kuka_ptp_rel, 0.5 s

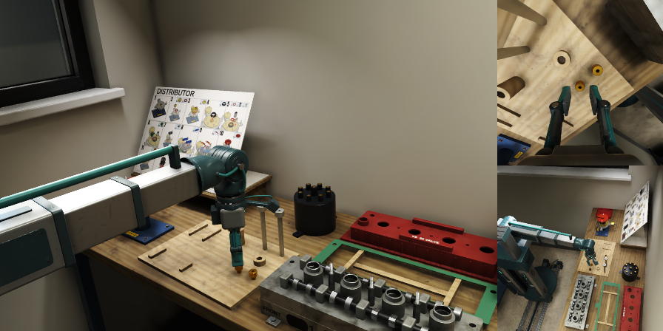R joints 95 89 112 112 0 -89 -138, -16 -681 59, 0 0 -100, -67 74 0, 33. Torso joints 654. Base. Camera -609 -66 587, 62 -71 -34, -77 -63 -8

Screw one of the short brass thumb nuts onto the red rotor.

PTP_REL {A1 0.00, A2 -1.27, A3 0.2, A4 0.2, A5 0.00, A6 1.28, A7 0.00}
